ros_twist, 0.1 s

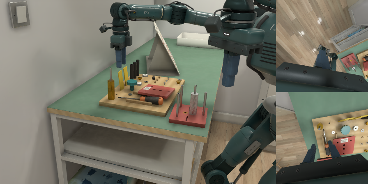R 589 -232 992, -1 0 -100, -41 -91 0, 41. L 389 306 1104, 0 0 -100, 32 -95 0, 0. Base. Camera 673 837 1310, -13 -91 -39, -99 14 1

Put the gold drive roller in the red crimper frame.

right_twist: {linear: {x: 0.128, y: -0.070, z: -0.093}, angular: {x: 0.00, y: 0.00, z: 0.00}}
right_gripper: {position: 0.041}
left_twist: {linear: {x: 0.000, y: 0.000, z: 0.000}, angular: {x: 0.00, y: 0.00, z: 0.00}}
left_gripper: {position: 0.000}
cmd_vel: {linear: {x: 0.000, y: 0.000}, angular: {z: 0.00}}
